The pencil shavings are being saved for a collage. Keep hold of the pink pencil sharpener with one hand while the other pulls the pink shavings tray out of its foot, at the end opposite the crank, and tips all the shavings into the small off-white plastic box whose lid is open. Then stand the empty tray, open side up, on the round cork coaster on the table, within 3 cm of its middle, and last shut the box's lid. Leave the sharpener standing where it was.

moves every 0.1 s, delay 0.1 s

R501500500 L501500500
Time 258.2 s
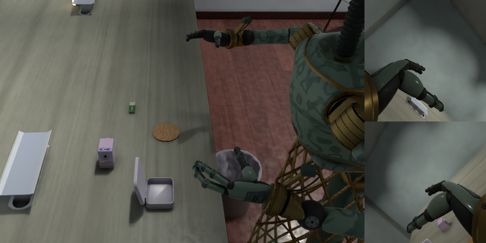C540 R521656533460483410409494541080t513490603i518589604m503590605e611659551 L522641388447483583582512556081t513510603i518411604m503411605e618653358

R501501500 L501502500
R501505499e500506500 L502506500e500506500
R502511499e500512500 L502511499e500512500
R502516500e500517500 L501516500e500517500
R501521500e500520500 L501520500e499520500
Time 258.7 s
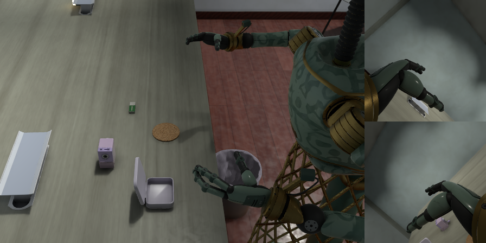C540 R521659533460483410409494541080t513490603i518589604m503590605e611662551 L522644388447483583582512556081t513510603i518411604m503411605e618655358

R501525500e499523500 L501525500e500522500
R501526500e499524499 L501526500e500523500
R501523500e499522500 L501522500e500522500
R501521500e500521500 L501522499e500521500
R501521499e500521500 L501522499e500521500
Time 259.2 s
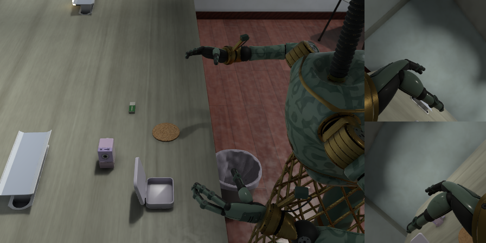C540 R521673533460483410409494541080t513490603i518589604m503590605e611674551 L522658388447483583582512556081t513510603i518411604m503411605e618667358

R501520499e500520500 L501519500e500520500
R501519500e500519500 L501519500e500520500
R501518500e500519500 L501519500e500519500
R501519500e500519500 L502520500e500519500
R501519500e500519500 L502519500e500519500
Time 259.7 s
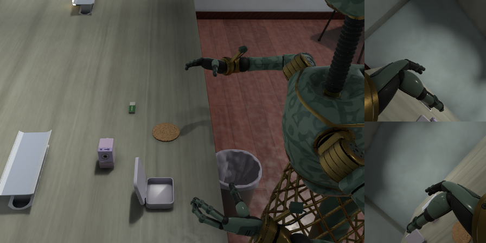C540 R521684533460483410409494541080t513490603i518589604m503590605e611685550 L522669388447483583582512556081t513510603i518411604m503411605e618679358

R501519500e500519500 L501518499e500519500
R501518500e500519500 L501518499e500519500
R501518500e500519500 L501519500e500519500
R501519499e500519500 L501519500e500519500
R501518499e500518500 L501518500e500518500
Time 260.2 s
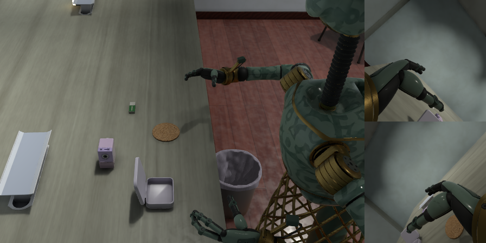C540 R521694533460483410409494541080t513490603i518589604m503590605e611696550 L522679388447483583582512556081t513510603i518411604m503411605e618689358

R502517500e500517500 L501517500e500518500
R502517500e500517500 L501517500e500517500
R501515500e500517501 L502515500e500516499
R501510500e500514502 L501510500e500514499
R501504500 L501505500e500509500
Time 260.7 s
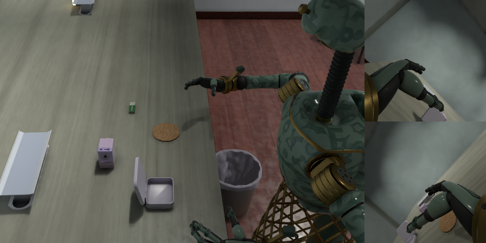C540 R521704533460483410409494541080t513490603i518589604m503590605e611705551 L522688388447483583582512556081t513510603i518411604m503411605e618699358

Le500502500
hold
L501500499
hold
Rt500503501i500497501m500497500 Lt500497501i500503501m500503500
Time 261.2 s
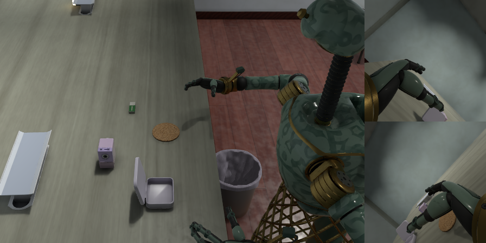C540 R521704533460483410409494541080t513490603i518589604m503590605e612707551 L522689388447483583582512556081t513510603i518411604m503411605e618701358

R498500498502500500500t500505501i500495501m500495500 L500501502499500499500t500489501i500511501m500512500
R493499495503499499500m500495500 L498502506498501498500t500488501i500511501m500512500
R487498492506498498500t500505500i500495500m500495500 L496502510495502496500t500496501i500503500m500502500
R480497489509498497500t500503500m500499500 L493503514493503494500t500486501i500509501m500504500
R473495485512497495500t500509501i500495501m500497500 L490505520491504492500t500499500i500501500m500501500
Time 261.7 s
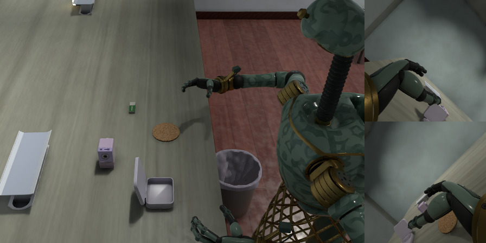C540 R516704530462490408408494539074t513496604i518582605m503584605e608705553 L521690392448490585584511553068t513501605i518420606m503420605e616700357

R468494482515497494500t500502500i500499500 L488506524489504490500t500485500i500510501m500507500
R464494481516496494500t500507501i500495501m500497500 L487506527488505489500t501475497i499516499m500510499
R463494480517496494500t500498500i500501500 L487506528488505489500t500505499i500498499m500501500
R463494479517496494500 L487506528488505488500t500512499
R463493478517497494500 L487506527487505488500
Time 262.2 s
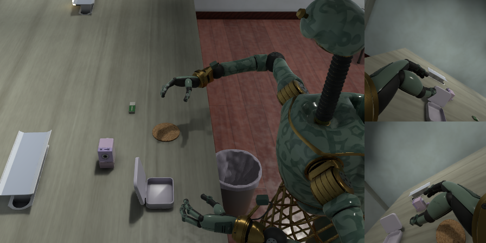C540 R497701520470521407405494530066t513501605i518579606m503581605e589690558 L513694406456518588590504544044t513486605i517431606m503427605e603695352

R463494478517497494500i500501499 L487506528487505489500
R464495479517497495500 L488506529488504490500m500499500
R467498479517498498500 L491508531490503491500
R469501479518499500500 L495510534491503493500
R471504480518499502500 L500512537492502495500
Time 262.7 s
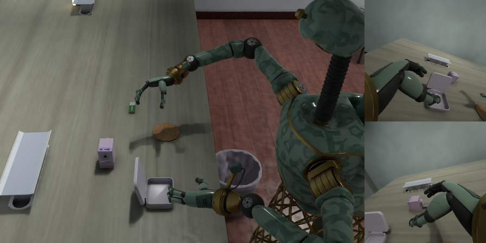C540 R477701509478553418403494522069t513499605i518580605m503581605e565671550 L507699423469545584593494537062t513498605i518423605m503424605e582676353

R473506480518500504500 L504514540494500497500
R474508481518501505500 L507516543495499499500
R475509481518500505500 L509517545496499501500
R475509481517500505500 L510517546497499501500
R475509481517500506500 L511518545498499501500
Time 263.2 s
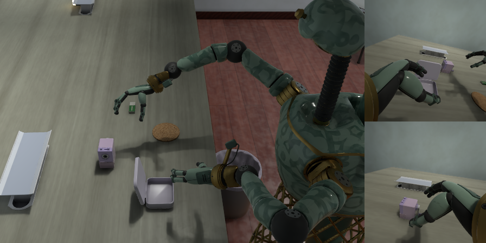C540 R461706499474576440403480516069t513499605i518581605m503581605e549665533 L509708446470555578592496538062t513498605i518423605m503423605e559668368

R476509481518500506500 L510517544497498501500
R477509481517501505500 L510516542497498501500
R481507484514501505500 L509514536497499501500
R486506486512500504500 L508512529498500501500
R491504490508500503500 L507508520499500501500
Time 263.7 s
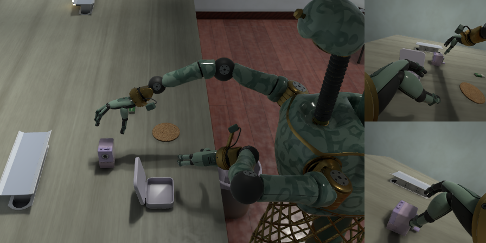C540 R447711490467588465406468509069t513499605i518581605m503581605e539669513 L513717468467558574591499541062t513498605i518423605m503423605e542670395

R496502493505500502500 L505505512
R500501496 L503503506
R503500498501500501500
hold
hold
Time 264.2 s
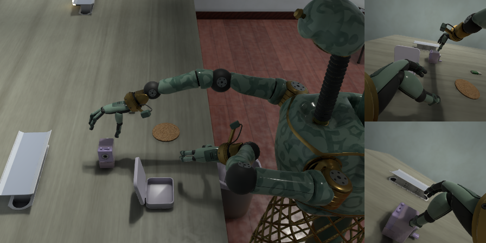C540 R444712488465589471407465506069t513499605i518581605m503581605e536675506 L515719473466559574591500541062t513498605i518423605m503423605e540672404

hold
hold
hold
L501499498
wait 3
R504503499
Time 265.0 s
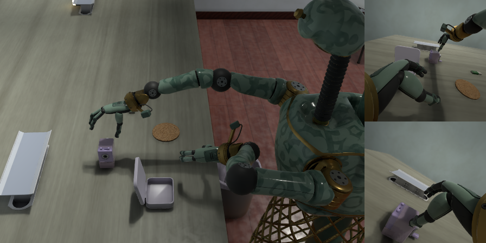C540 R444712488465589471407465506069t513499605i518581605m503581605e536674506 L515719473466559574591500541062t513498605i518423605m503423605e540672403

R505507498
R506513496500501500500
R506519496
R506523495
R506523495t500502499i500495500m500496500
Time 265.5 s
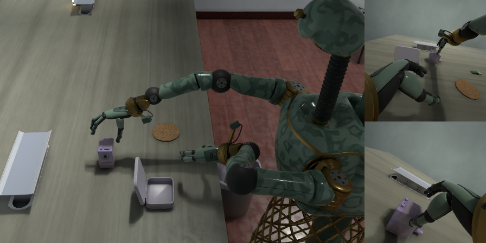C540 R445718487464589471407465507069t513499605i518581605m503581605e536676506 L515719473466559574591500541062t513498605i518423605m503423605e540672403

R505519495t500503499i500494500m500495500
R504515496t500503500i500494500m500495500
R504509497t500505500i500494500m500495500
R504505498t500506500i500494500m500495500
R504502499500501500500i500494500m500495500
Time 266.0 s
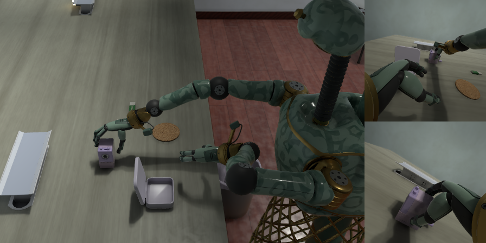C540 R445728486464589471407465507060t513502605i518574605m504575605e535681505 L515719473466559574591500541062t513498605i518423605m503423605e540672403

Rt500505500i500499500m500495500
R504499499500500500500t500505500i500501500m500495500
Rt500505500m500495500
R504499500t500501500i500499500m500499500 L501500499
Rt500510499i500491500m500497499
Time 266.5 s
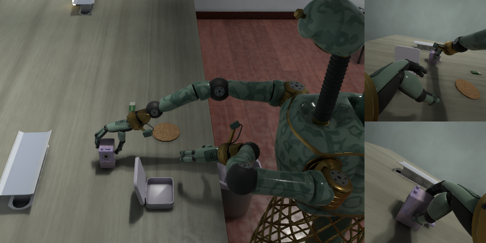C540 R445729485465589472407465508049t513509604i518572605m504569605e535682505 L515719473466559574591500541062t513498605i518423605m503423605e540672403

R504496499t501520497i500485499m500493498 L501501499
R505494500500499500500t501528495i499482498m500490498 L501502500
R510491501500497499500t502527494 L501503500499500500500
R516489502500495497500t502529493i499483497m500489498 L501505501e498507500
R523489503501492496500 L501506501
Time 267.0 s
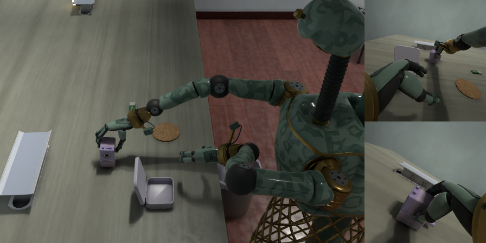C540 R446727486466589471406466506043t512511605i517567605m503567605e535679507 L514720473467559573591500541062t513498605i518423605m503423605e540672403

R528491504501489495500 L500507501
R533494504501488495500 L500507501
R537497505501488495500 L500507501
R540499504501490497500 L499507501
R541500503500493498500 L499507501
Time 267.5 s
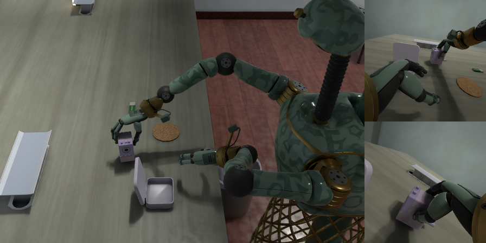C540 R462723488480592467404474487043t513511605i517566605m503567605e541667521 L514723474467559573591500541062t513498605i518423605m503423605e539676405

R542501503500494499500 L500507501
R542501504500494499500 L500507501
R542502504500495499500 L499507501
R542503504501495499500 L499507501
R541503504501495500500 L500507501
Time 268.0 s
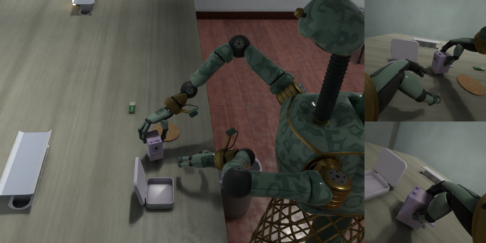C540 R484724491485592465406475476043t513511605i517566605m503567605e553660534 L513727475466559573591500541062t513498605i518423605m503423605e539679406

R540503503500495500500 L500507501
R534504503500496499500 L499507501
R526506502500497499500 L499507501
R517507501500498499500 L499507500
R510507500 L500506500
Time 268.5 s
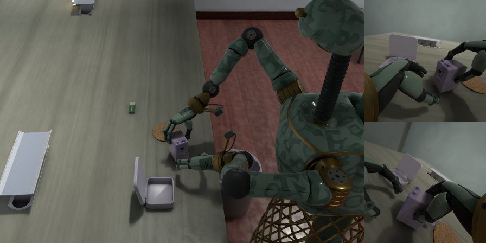C540 R503726492487592463408475469043t513511605i517566605m503567605e563658543 L512731476466559573591500541062t513498605i518423605m503423605e538682408

R504505500 L500504500
R502504500
hold
L501500500
hold
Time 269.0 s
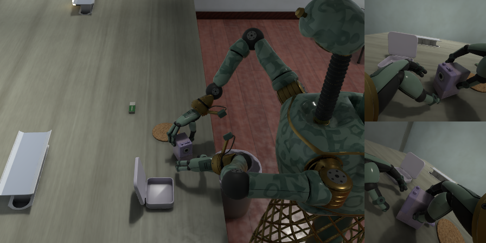C540 R506728493488592463409475468042t513511605i517566605m503567605e564659544 L512733477466559573591500541062t513498605i518423605m503423605e538683408

hold
L501501501
L500503503
L500504507
L500505510500501499500
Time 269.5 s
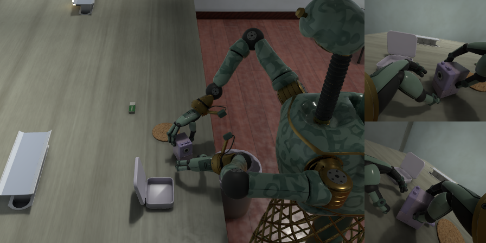C540 R505728493488592463409475468042t513511605i517566605m503567605e564659544 L511734478466559573591500541062t513498605i518423605m503423605e538684409

L499506512
L498506513
L497504511
L497503508t500496500i500505500m500504500
L498501505t500495500m500505500
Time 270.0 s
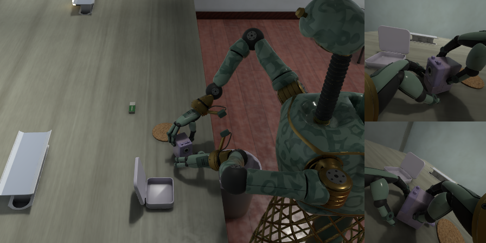C540 R505728493488592463409475468042t513511605i517566605m503567605e564659544 L510737485468560573591500541062t513498605i518423605m503423605e539686415

L499500503i500505500m500505500
Lt500496500i500505500m500505500
Lt500496500i500505500m500505500
Lt500496500i500505500m500505500
Lt500496500i500499500m500500499
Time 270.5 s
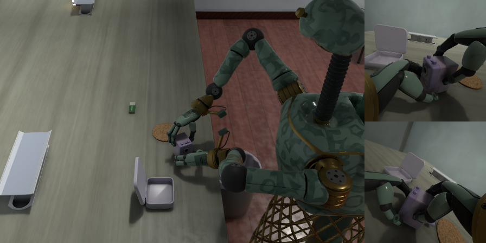C540 R505728493488592463409475468042t513511605i517566605m503567605e563659544 L509737486468560573591499541050t513492605i518430605m503430605e539687417

Lt500496500i500499500m500499500
Lt500496500
Lt500496500
Lt500496500
L502500497t500496500
L503500495t500496499i500504500m500502499
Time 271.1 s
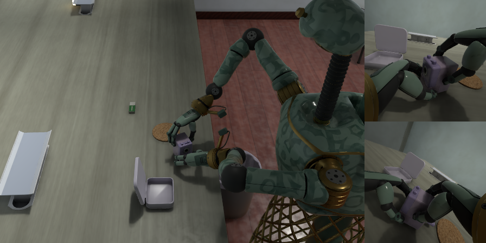C540 R505728493488592463409475468042t513511605i517566605m503567605e564659544 L509737486468560573591499541044t513486605i518429605m503429606e539687417

L504500492t500486497i500511499m500506499
L505500488t501477494i499518498m500510498
L507500485t501475493i499519497m500510498
Rt499529493m500491499 L509499482t501474493i499519497m500511498
R501501500501500500500 L509499481
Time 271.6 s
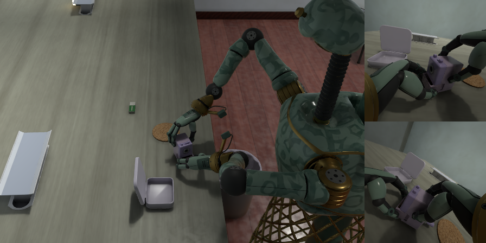C540 R505728492488592463409475468042t515511605i518566605m503566605e563659544 L511737482468560574591500540041t514484604i518431605m504431605e538686413

L509500482t500474492
L508500483
L507500485
L505499489
L502500495
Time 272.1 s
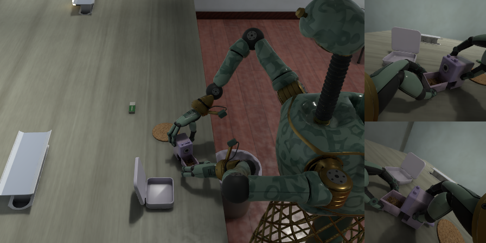C540 R506728492488592464409475468042t513511605i517566605m503567605e563659544 L515737474468560573591500541040t513484604i518432605m503432605e538685407

L501501498
hold
L501500499
hold
hold
L500497497500498499500
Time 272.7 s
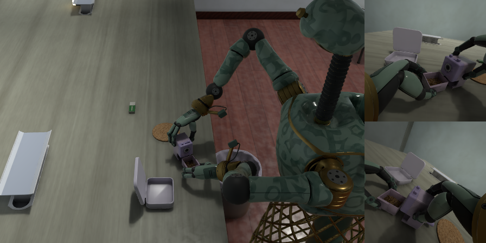C540 R506728492488592464409475468042t513511605i517566605m503567605e564659544 L516737473468560573591500541040t513484604i518432605m503431605e538685406

L499494495500496497500
L498489491499494495500
L498485488499491492500e501489489
L497484486499489490500e502488490
Rt499528493i500483497m501490498 L495484485500488489500
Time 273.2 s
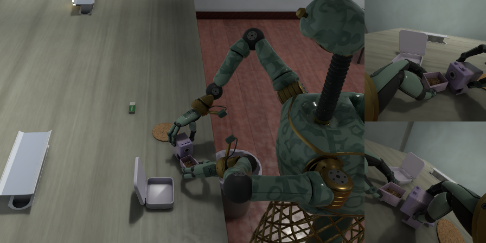C540 R506728492488592464409475468042t513511605i517566605m503567605e564659544 L514733469466563569587493549040t513484604i518432605m503431605e539681403

L494487487501487488500
L493491489502487488500
L493494490503487488500
L492496490503487488500
L492496490503487488500
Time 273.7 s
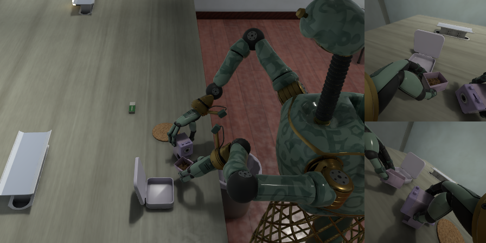C540 R506728493488592464409476468042t511511605i518566605m504567605e564659544 L511727462465570563569473568040t513484604i518432605m503431605e540675400

Rt502529493i499484497 L492496490503487488500
L492497490504486489500
L492497490504486489500
L492496490503487488500
L492496490503487488500
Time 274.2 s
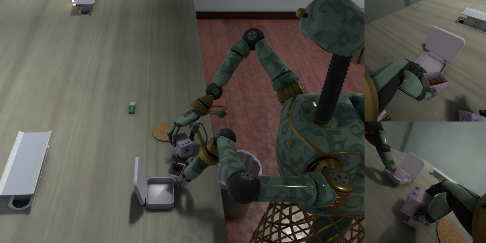C540 R506728492488592464409476468042t511511605i518566605m504567605e564659544 L506725457466574559541456580040t513484604i518432605m503431605e540674398

L492496491504488488500
L493497492504488488500
L494497494505489488500
Rt503529493m499490498 L495498495507490488500
L496499496509490488500
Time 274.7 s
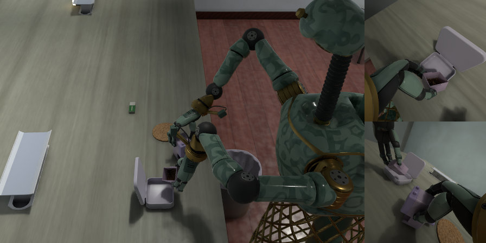C540 R506728492488592464409476468042t511511605i518566605m504567605e564659544 L501723453471577557510443582040t513484604i518432605m503431605e540674398

L497500498510491488500
L497500498510492489500
L497500498511492489500
L497500498511492489500
L498501497512492489500
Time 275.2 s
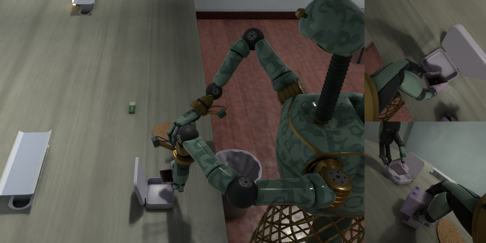C540 R506728492488592464409475468042t512511605i518566605m503567605e564659544 L499722452478571567482430569040t513484604i518432605m503431605e540678398

R502499500 L498502497512492490500
R501496500 L498502497512492490500
R497492499 L498501496513492490500
R491490498500502500500 L499502495513492491500
R480491497500504500500 L500503495513491492500
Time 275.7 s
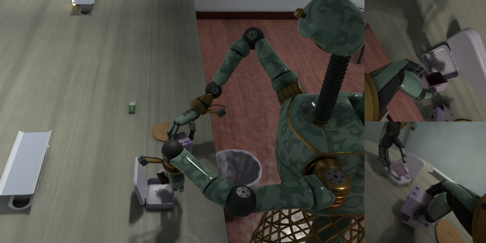C540 R505727493488592464409476468042t512511605i518566605m503567605e564658543 L497723451481558579457423547040t513484604i518432605m503431605e540683395

R470493496500504500500 L500503495513491492500
R463495495500505500500 L499503495514492492500
R458496494500506500500 L500503495514492492500
R457497494500505501500 L501503495514492492500
R457497495500505501500 L501503495515492493500
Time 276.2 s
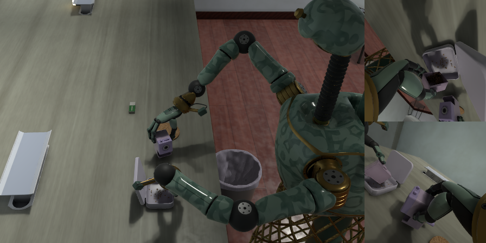C540 R487724491486593465406477475042t512511605i518566605m503567605e554658535 L496724449475540588439423518040t513484604i518432605m503431605e542689390

R457497495500507501500 L502502496515492494500
R457498494500508502500 L503502496515492494500
R458499494500509504500t504529493 L503503495515492495500
R459501493500511505500 L502503495515492495500
R464504493500512505500 L503502496516492496500
